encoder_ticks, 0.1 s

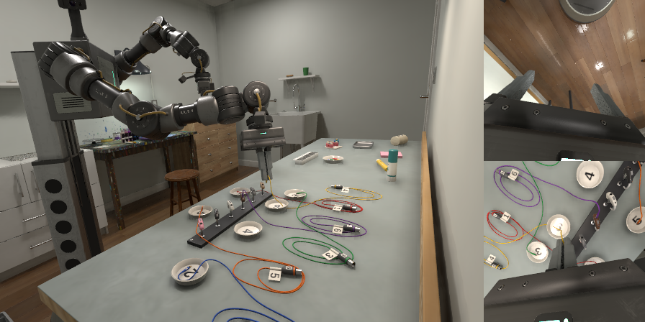R joints 49 29 3 52 -12 -98 -101, 628 -617 897, 0 -34 -94, -100 1 0, 2. L joints 123 -20 -128 74 -48 42 -170, 519 -95 1051, 0 0 -100, 0 100 0, 110. Torso joints 754. Camera 451 -1241 1097, 18 96 -24, 98 -20 -6
2607,2382,2079,2640,1912,936,893,2,3445,1817,595,2888,1502,2529,112,110,754

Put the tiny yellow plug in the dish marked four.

2582,2407,2138,2651,1852,978,819,0,3445,1817,595,2888,1502,2529,112,110,754
